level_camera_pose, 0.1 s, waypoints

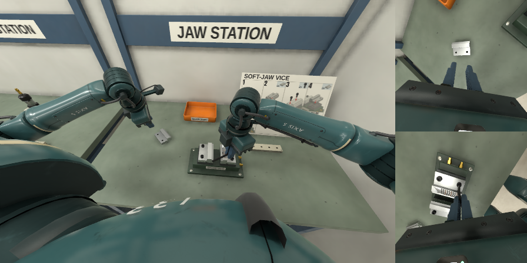R 113 389 267, -1 100 0, 43 0 -90, 5. L -188 347 390, 2 93 38, 34 35 -87, 24. Base. Head 20 46. Camera 521, 0 72 69, 100 0 0
R528597317499600500543500410005 L453587347502593538534535413024 B500500500 E500500

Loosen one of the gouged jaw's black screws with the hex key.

R528600317500600500543500410000 L453587348 B499500500 E498499
